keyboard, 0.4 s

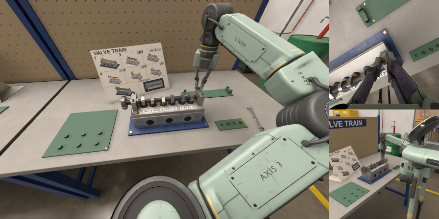R 163 283 447, 0 100 0, 92 0 -39, 12. Base. Head -7 45. Camera 459, 0 70 71, 100 0 0

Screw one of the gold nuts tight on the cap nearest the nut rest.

> d2 s2 e50 j1 x3
